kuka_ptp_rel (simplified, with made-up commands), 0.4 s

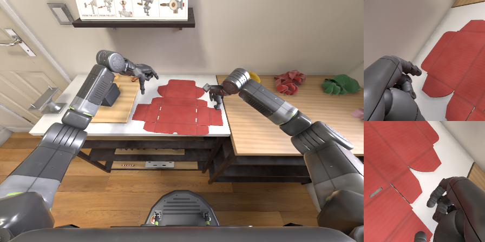R joints 64 36 -59 92 47 -76 37, 573 -170 49, -10 -2 -99, 98 17 -10, 25, tips 16 19 106, 16 74 107, 6 44 74, -10 40 66, -21 39 59. L joints 61 27 -35 78 56 -70 -6, 646 160 124, 11 -10 -99, -82 55 -15, 72, tips 15 12 123, 15 -105 124, 6 -43 74, -10 -40 66, -21 -39 60. Torso joints 256. Base. Camera 106 -1 536, 59 0 -80, -1 -100 0

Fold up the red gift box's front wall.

R: PTP_REL {A1 -1.13, A2 -0.55, A3 -0.34, A4 -2.06, A5 -0.86, A6 2.14, A7 -0.84}
R: GRIP(26.7)
L: PTP_REL {A1 0.59, A2 -3.70, A3 0.16, A4 -11.65, A5 7.39, A6 5.11, A7 -17.66}
